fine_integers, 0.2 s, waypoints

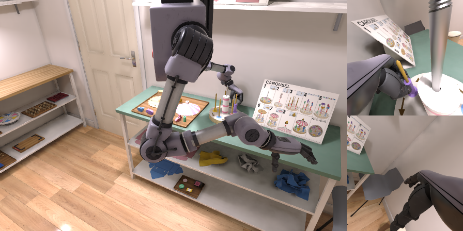R 380 -302 307, 36 -12 -92, 93 13 35, 96, tips 15 -12 123, 26 105 124, 5 106 125, -16 106 122, -40 102 103. L 388 513 94, -7 -28 -96, -94 33 -3, 11, tips 14 -32 124, 22 -61 125, 5 -55 126, -12 -42 59, -27 -39 53. Base. Camera -1 -911 885, -3 85 -52, 100 1 -4
37977,-30200,30662,18484,20690,2231,9600,1504,-1210,12305,2592,10547,12442,500,10636,12531,-1610,10623,12173,-3973,10204,10317,38752,51337,9387,16771,-23747,2842,1091,1432,-3219,12428,2169,-6103,12527,500,-5516,12572,-1161,-4181,5906,-2739,-3870,5336,0,0,0

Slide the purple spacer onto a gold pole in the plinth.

37952,-30175,30645,18489,20704,2241,9600,1499,-1201,12307,2592,10539,12445,500,10631,12533,-1610,10615,12175,-3972,10200,10320,38743,51458,8969,16803,-23761,2772,823,1433,-3264,12429,2169,-6103,12527,500,-5515,12572,-1146,-4141,5904,-2716,-3877,5329,-6,4,1
